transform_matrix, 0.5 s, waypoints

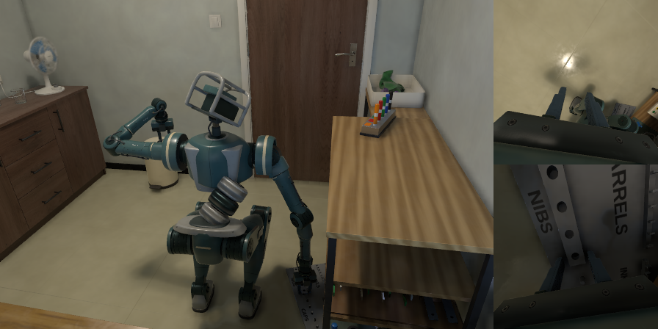R 40 -395 27, 1 0 -100, 33 -94 0, 44. L 301 381 737, 8 3 -100, 34 -94 0, 36. Base. Camera -1356 -453 1486, 87 20 -45, 20 -98 -5
right matrix: 0.944 0.330 0.006 0.040 0.330 -0.944 0.002 -0.395 0.006 0.000 -1.000 0.027; gripper: 0.044
left matrix: 0.936 0.342 0.083 0.301 0.341 -0.940 0.026 0.381 0.087 0.004 -0.996 0.737; gripper: 0.036
base: 0.000 0.000 0.000

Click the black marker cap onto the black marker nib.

right matrix: 0.944 0.330 0.004 0.041 0.330 -0.944 0.002 -0.395 0.005 0.000 -1.000 0.016
left matrix: 0.936 0.342 0.083 0.301 0.341 -0.940 0.026 0.382 0.087 0.004 -0.996 0.737
